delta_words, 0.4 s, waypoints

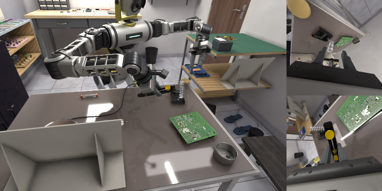R 79 378 585, 52 77 38, -4 47 -88, 22. L 295 347 809, -27 71 -66, 56 -44 -70, 48. Base. Camera 1242, 2 57 82, 100 -3 0

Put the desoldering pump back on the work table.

R left 27 down 42 near 13 tipnear 5 cw 18 tipleft 22 close 22 L tipaway 0 B500500500
